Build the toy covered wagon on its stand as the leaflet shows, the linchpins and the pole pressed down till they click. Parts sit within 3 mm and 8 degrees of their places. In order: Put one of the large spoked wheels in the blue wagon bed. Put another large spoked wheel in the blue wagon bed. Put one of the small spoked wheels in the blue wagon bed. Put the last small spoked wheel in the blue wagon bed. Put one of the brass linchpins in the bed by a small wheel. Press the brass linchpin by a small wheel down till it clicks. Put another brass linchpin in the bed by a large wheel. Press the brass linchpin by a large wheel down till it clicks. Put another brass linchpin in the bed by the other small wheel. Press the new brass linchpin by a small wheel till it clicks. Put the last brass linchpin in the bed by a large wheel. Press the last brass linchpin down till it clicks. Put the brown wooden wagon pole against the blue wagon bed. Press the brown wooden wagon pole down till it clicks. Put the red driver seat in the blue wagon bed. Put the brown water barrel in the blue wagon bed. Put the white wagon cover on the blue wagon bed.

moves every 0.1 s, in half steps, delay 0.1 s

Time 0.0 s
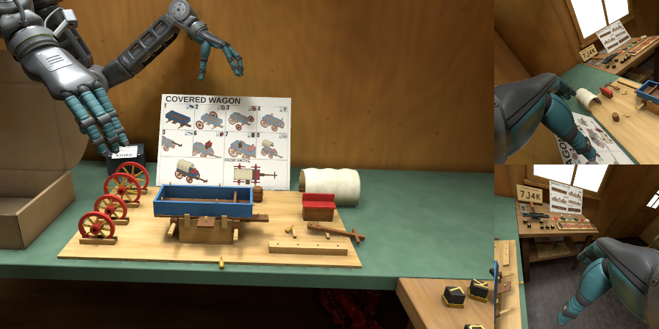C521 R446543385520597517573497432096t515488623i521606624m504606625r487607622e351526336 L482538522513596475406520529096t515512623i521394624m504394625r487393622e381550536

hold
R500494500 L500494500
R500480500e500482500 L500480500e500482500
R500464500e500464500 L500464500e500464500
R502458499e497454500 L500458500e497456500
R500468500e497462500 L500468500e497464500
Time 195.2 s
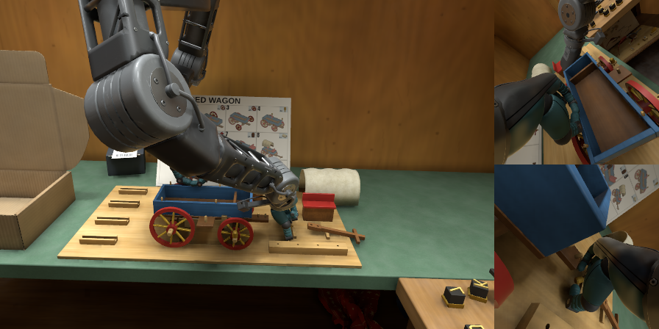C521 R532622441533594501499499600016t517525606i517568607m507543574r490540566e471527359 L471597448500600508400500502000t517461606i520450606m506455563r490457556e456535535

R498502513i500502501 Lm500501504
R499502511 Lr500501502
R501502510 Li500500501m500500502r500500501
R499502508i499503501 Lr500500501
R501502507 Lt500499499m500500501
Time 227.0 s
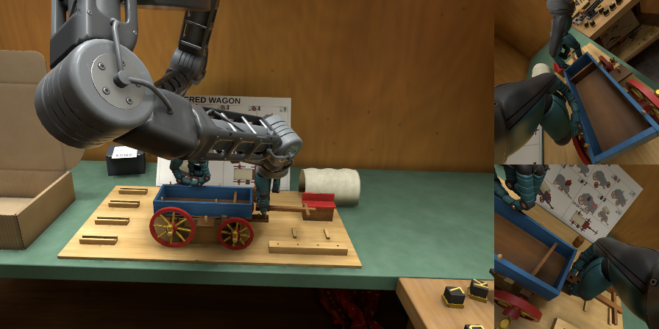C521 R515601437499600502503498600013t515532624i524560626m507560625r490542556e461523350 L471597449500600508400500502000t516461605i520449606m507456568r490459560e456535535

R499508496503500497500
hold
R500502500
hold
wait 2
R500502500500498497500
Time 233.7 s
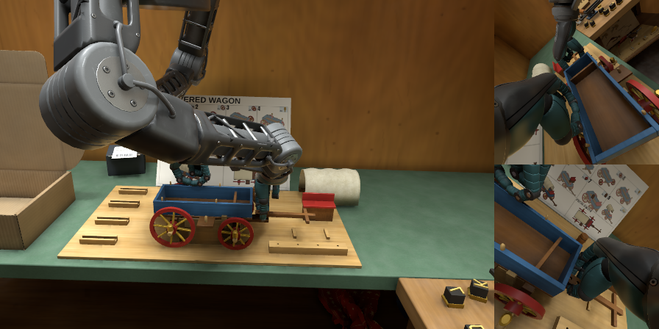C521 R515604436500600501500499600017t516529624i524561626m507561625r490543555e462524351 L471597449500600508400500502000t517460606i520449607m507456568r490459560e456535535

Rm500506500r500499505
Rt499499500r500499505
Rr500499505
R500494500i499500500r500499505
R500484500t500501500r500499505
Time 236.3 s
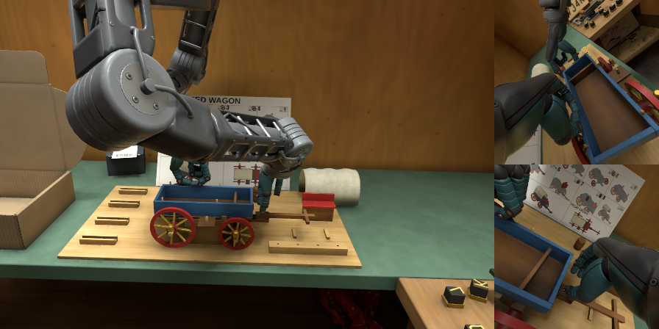C521 R515602441487599500503500600024t517528624i523567626m507567625r490540566e466526355 L471597448501600507400500502000t517460605i521450606m507456566r490458559e456535535

Rt495498501 Lr500499498
R493520498503498503500t494498501 L497512503m500499498
R493514498 L497510503
R495508497t494498501 L497506503
R496504495t494498501 L497502503
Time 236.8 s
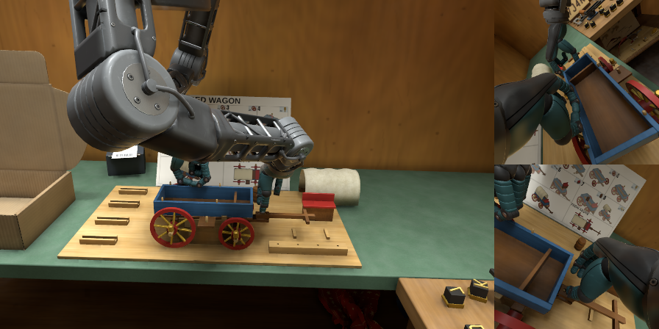C521 R515602441487599500502500600025t516527624i523567626m507567625r490540566e466526355 L471597448501600508400500502000t517460605i522451606m507455563r490457556e456535535

L497502503
hold
Rt496496501 Lt502492496
Rt497496500
R502502499 L498500501
R510486499t497496500 L498482501
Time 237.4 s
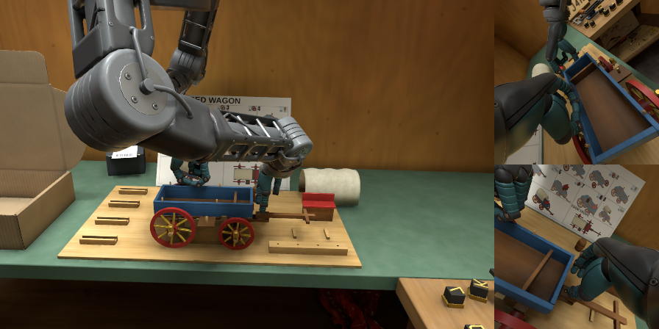C521 R514602441486599501502499600024t514528625i523567626m507567625r490540566e466525355 L471597448500600508400500502000t517459606i522451607m507455563r490457556e456535535

R520468498500502500500t498491500i500505500m500505500 L496460501t502494497i499504497m500500498r500499499
R530462503502512499500t502483500i500517500m500517500 L481438506503500500500t501499499i498500499m500500499r500500499
R532470506502522499500t503474499i500528499m500527500 L465424512506500500500m500501502r500501501
R530484510500530497500t503469498i500533499m500532500 L448416516508500501500i499500500m500501504r500502503e441476506
R532496512499536498500m500523500 L442414519508500501500m500501504r500502504e410458507
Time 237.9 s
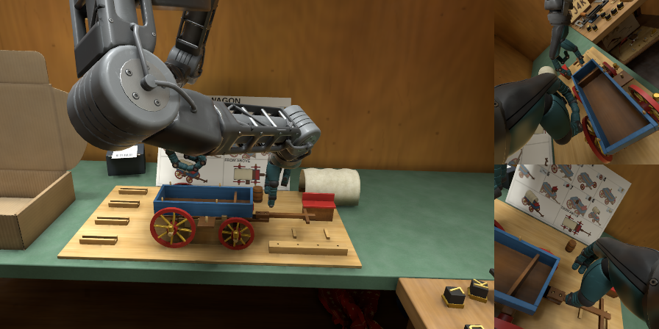C521 R520595442487599503512499599067t514506625i523588626m507588626r490540566e467525354 L466583450500599511400500502000t517460606i520449607m507455563r490457556e449532537

R533500513499540496500t501488499 L438416520508498501500t501499499m500500503r500501503e393442509
R533500513499540496500 L442424519509498498500m500500502e397434507
R533500513499540496500 L455438515507500499500r500500501e426446504
R535500512497540497500 L467456511504500499500m500500501e453462504
R536500514499540496500 L484478506504500499500r500500501e477480501
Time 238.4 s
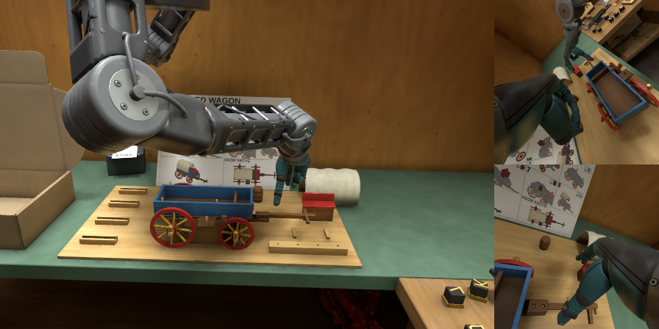C521 R529595445490599505546500589096t515489623i523604625m507605626r490540566e462529359 L452564455499599517400499502000t517461606i520449607m507456567r490459560e427519539

R533500513499540496500 Le492492499
R532500512497540497500 L500500500500500500500
R533500513497540497500
R533500513497540497500
R533500513496540498500
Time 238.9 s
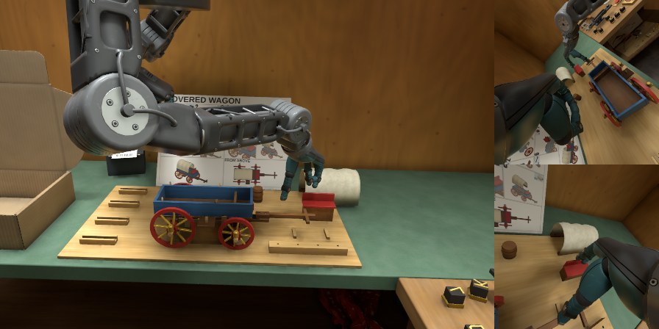C521 R538595449494600506575500566096t515489623i523603625m507605626r490540566e456535371 L450562455500598518400500502000t517461606i520449607m507456568r490459560e426517539

R533500513496540498500
R534500515495540497500
R533500513495540497500
R534498515496540498500e506510553
R533500513496540498500e520506541 Lt500498499
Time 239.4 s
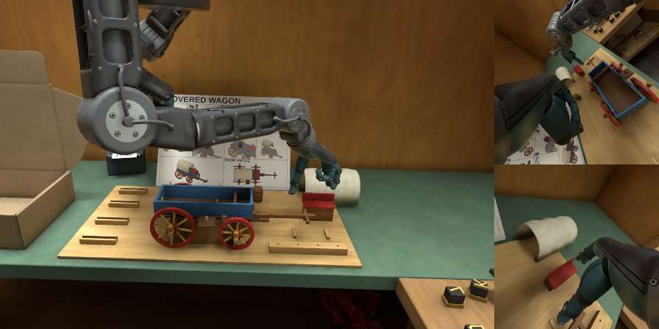C521 R547595452497600504594501535096t515489623i523603625m507605626r490540566e454539388 L450562455500598518400499502000t517461606i520449607m507456568r490459560e426517539

R535498512496538498500e529504536 Li500502499
R532502515496538498500e529502539
R532508515496536498500e525500544
R522522510496524498500
R511534504499512498500
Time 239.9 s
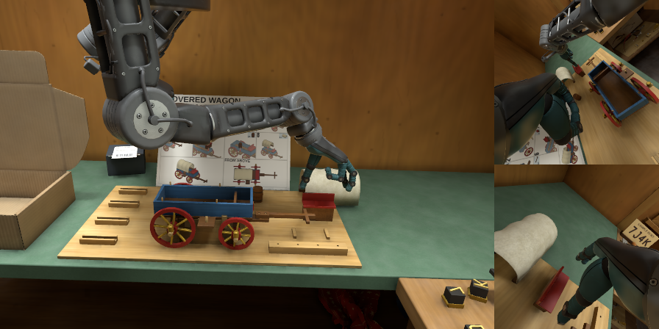C521 R555596455498600501600502502096t515489623i523603625m507605626r490540566e460539398 L450562455500598518400500502000t516460606i519449607m507456568r490459560e426518539

R503526500
R500510500500502500500
hold
hold
R494514502
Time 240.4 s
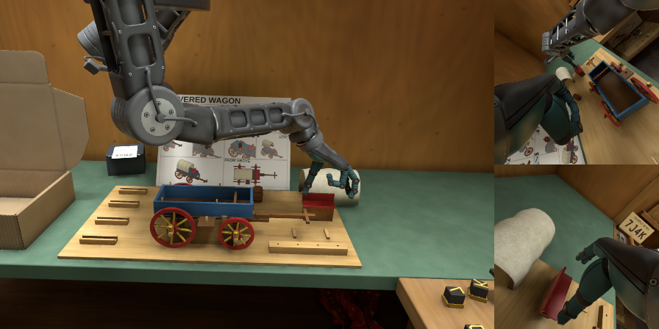C521 R556600455499600501600501498096t515489623i523603625m507605626r490540566e461539399 L450562455500598518400500502000t516460606i519449607m507456568r490459560e426518539

R488526505500502500500
R485532508
R485532508
R487530506 Li501501499
R488526508
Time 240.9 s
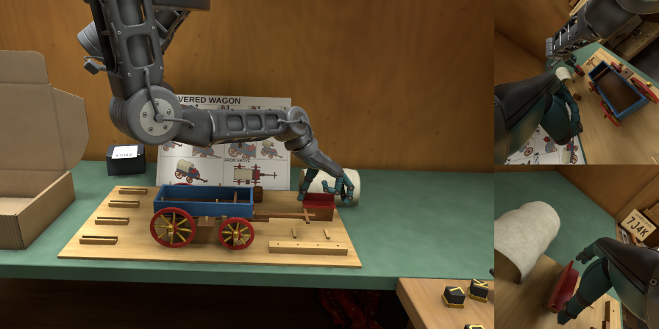C521 R553607456498600500600502497096t515489623i523603625m507605626r490540566e459539401 L450562455500598518400500502000t516460606i519449607m507456568r490459560e426518539

R494516505
hold
hold
Rt500508501i500496500m500496499
hold
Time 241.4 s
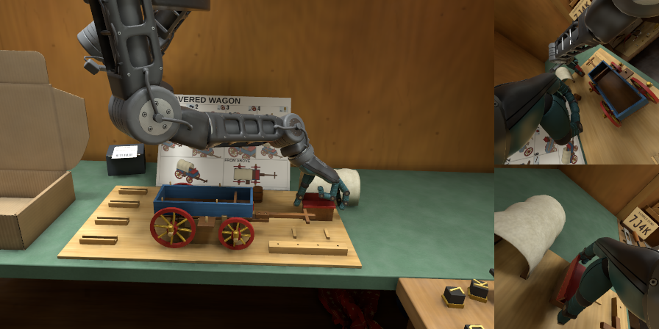C521 R552610457499600500600502497096t515490624i523602625m507604626r490540566e459539402 L450562455500598518400499502000t516460606i520449607m507456568r490459560e426518539

Rt500507501m500496500
Rt500505500i501501499m500494500
Rt499500500i501507498
Rm500495500
Rt500499500m500495500
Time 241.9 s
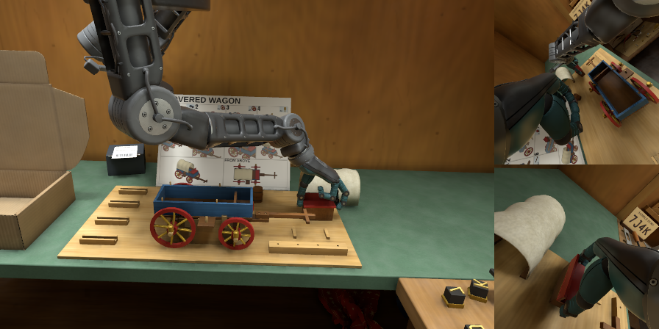C521 R552610457499600500600501497086t514496624i524599626m507596625r490540566e459539402 L450562455500598518400499502000t516460606i520449607m507456568r490459560e426518539

Rm500495500
Ri500503499m500495500
Rt500505501i500501500m500499500
Rt500513502i500497501m500496500r500500498
Rt500520502i500494502m500493500r500500497
Ri500493502m500491500
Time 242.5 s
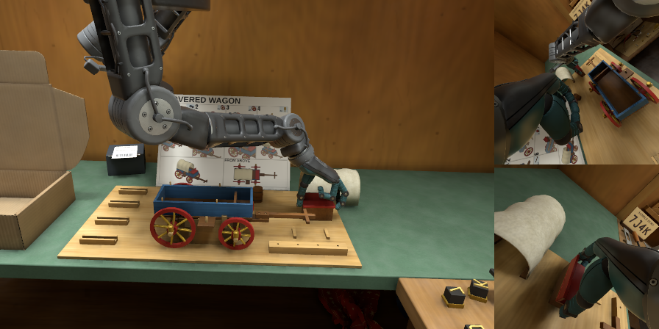C521 R552610457498600500600502497083t515499625i524600626m507594625r490540565e459539402 L450562455500598518400499502000t516460606i520449607m507456568r490459560e426518539

Rt500515501m500489500r500500497
Rm500488499r500500497
hold
Ri500498500r500500497
R500498500
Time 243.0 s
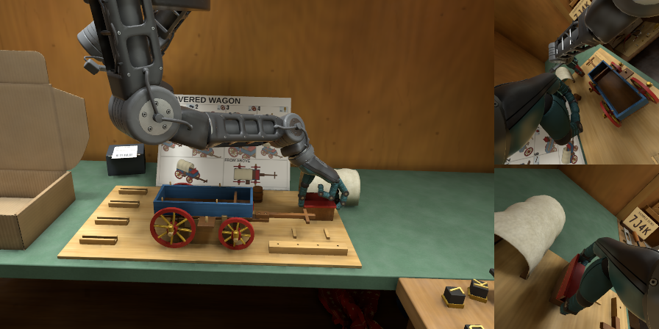C521 R552610457499600501600501497080t515500625i524597627m507595625r490540561e459539402 L450562455500598518400499502000t516460606i520449607m507456568r490459560e426518539

R500482500r500501497
R496462498500498500500
R489442494502490499500
R478432490502480499500t499516501r500501498e483500451
R467424484500472500500e483498432 Li499502499
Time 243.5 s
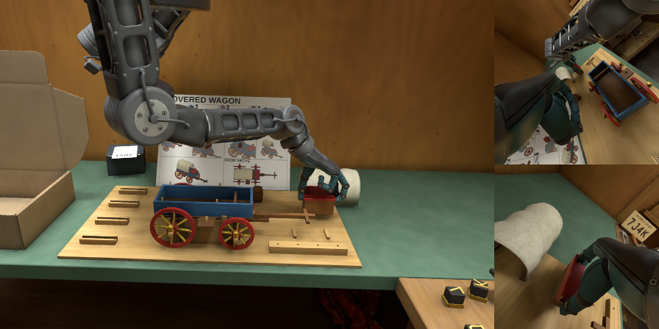C521 R551601457499600501600501502080t515500625i524596627m507594625r490541557e456540396 L450562455500598518400499502000t516460606i520449607m507456568r490459560e426518539

R463418482500466500500
R460418482502462499500
R459422480502460499500
R459432480502462499500
R459442480502462499500
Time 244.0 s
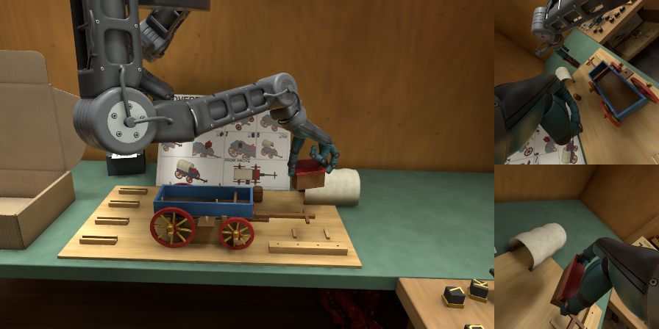C521 R540580452501600501594499534080t514500625i524596627m507594625r490542556e453537377 L450562455500598517400499502000t516460606i519449607m507456568r490459560e426518539

R460460482503462500500
R460476479503462500500
R460490479503462500500
R459496480502462499500 Li501501500
R460500482502462499500
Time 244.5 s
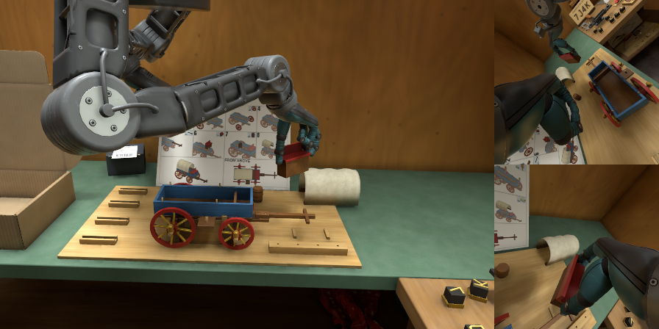C521 R530573447501600504577497564080t514500625i524596627m507594625r490542556e452529359 L450562455500598517400499502000t516460606i519449607m507456568r490459560e426518539

R460502482503462500500
R459502480503462500500
R459500480503462500500
R459500480503462500500 Li500502499
R462500480503462500500
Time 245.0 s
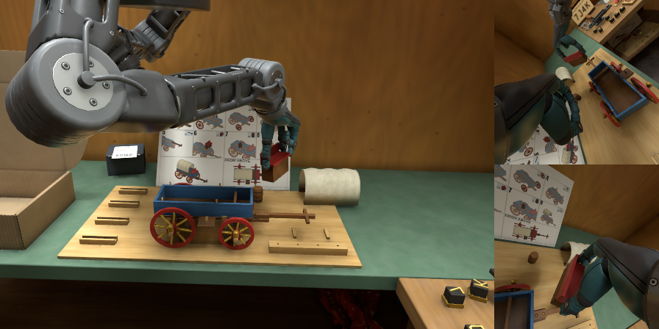C521 R519572443501600506551494586080t514500625i524596627m507594625r490542556e454520345 L450562455500598517400499502000t516460606i520449607m507456568r490459560e426518539

R460502482502462499500
R460502482502462499500
R459500480503462500500
R462502480503462500500
R464514483501466502500
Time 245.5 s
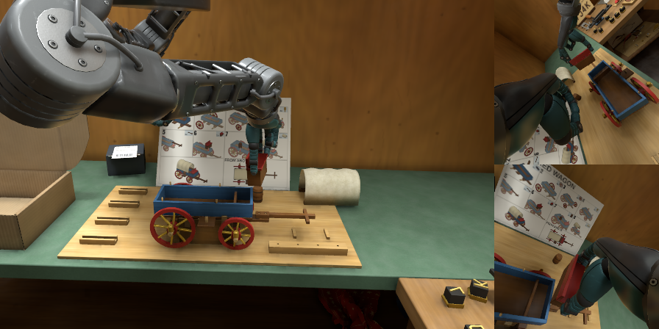C521 R508573438500600508519492598080t514500625i524596627m507594625r490542556e457511337 L450562455500598517400500502000t516460606i520449607m507456568r490459560e426518539

R470528487501472502500
R481538493500484500500
R490538498
R497526503
hold
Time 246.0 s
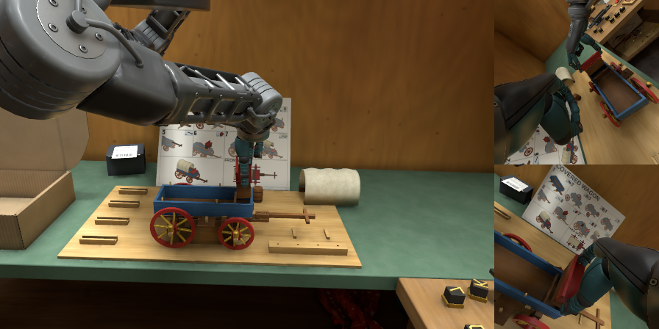C521 R503580436499600509502491600080t514500625i524596627m507594625r490542556e457511337 L450562455500598518400499502000t516460606i520449607m507456568r490459560e426518539

Li500501499
hold
Rt501515501i500501500m499489500r500501500
hold
R502500499500500506500
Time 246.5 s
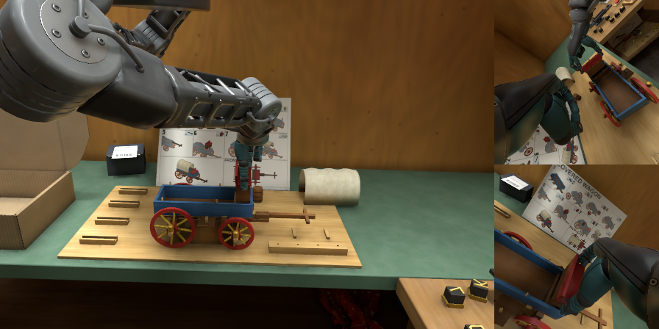C521 R503581436499600509502491600080t515500625i524597627m506594625r490543556e457511337 L450562455500598518400499502000t516460606i520449607m507456568r490459560e426518539

R506500500499502514500
R507500502500504516500i500498501
R504504502
R500508497500500503500
hold
